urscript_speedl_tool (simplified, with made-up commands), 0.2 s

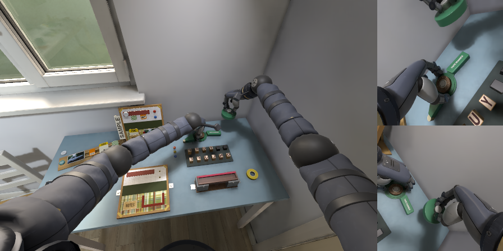R 204 527 597, 0 100 0, -56 0 83, 13, tips 15 29 124, 24 57 125, 6 56 125, -11 43 56, -22 42 51. L 59 647 542, 1 100 1, -27 2 -96, 61, tips 15 -9 124, 24 -85 125, 7 -84 125, -10 -40 66, -21 -39 59. Camera 668, 0 73 68, 100 0 0

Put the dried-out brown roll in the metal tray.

right: speedl(in_tool([0.000, 0.000, 0.000, 0.00, 0.00, 0.00]), a=5)
right: rq_move(255)
right: set_thumb([0.000, 0.000, 0.000])
right: set_index([0.000, 0.000, 0.000])
right: set_middle([0.000, 0.000, 0.000])
right: set_ring([0.000, 0.000, 0.000])
right: set_little([0.000, 0.000, 0.000])
left: speedl(in_tool([0.000, 0.000, 0.000, 0.00, 0.00, 0.00]), a=5)
left: rq_move(143)
left: set_thumb([0.000, -0.066, 0.000])
left: set_index([0.002, 0.057, -0.003])
left: set_middle([0.000, 0.061, 0.000])
left: set_ring([0.000, 0.000, 0.000])
left: set_little([0.000, 0.000, 0.000])
